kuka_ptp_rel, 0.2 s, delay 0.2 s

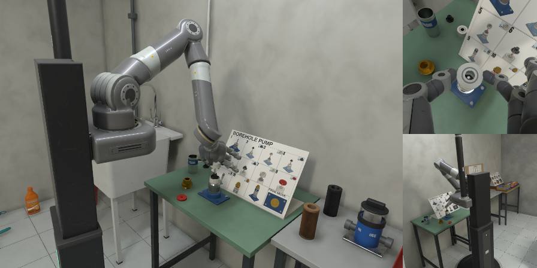R joints -24 57 -40 140 -28 -90 129, 495 40 181, 52 48 -71, 72 -69 5, 42, tips 0 -34 176, 30 101 174, 0 32 178, -30 94 177. Torso joints 936. Base. Camera -174 -838 659, 53 79 -30, 84 -55 4

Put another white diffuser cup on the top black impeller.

PTP_REL {A1 0.48, A2 0.83, A3 0.58, A4 -0.91, A5 -0.61, A6 0.52, A7 0.61}
GRIP(27.7)
